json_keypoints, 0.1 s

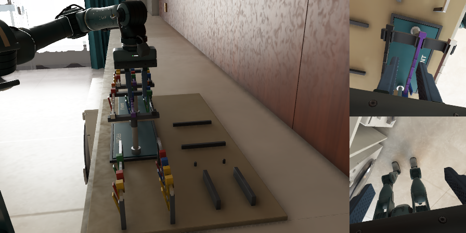R 395 -133 258, 0 0 -100, 0 -100 0, 110. L 273 480 194, 0 1 -100, -72 -70 -1, 29. Base. Camera 878 -189 481, -54 75 -37, 82 58 -2
{"right": {"points": [394.9, -133.0, 377.6, 395.1, -67.9, 257.6, 394.9, -197.9, 257.6]}, "left": {"points": [273.4, 479.1, 314.3, 255.8, 463.5, 194.2, 290.6, 497.3, 194.4]}, "base": [0.0, 0.0, 0.000]}

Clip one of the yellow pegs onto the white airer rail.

{"right": {"points": [394.9, -133.2, 377.6, 395.0, -68.1, 257.7, 394.8, -198.0, 257.6]}, "left": {"points": [317.0, 446.7, 309.2, 299.7, 430.8, 189.1, 334.5, 464.6, 189.4]}, "base": [0.1, 0.0, 0.000]}
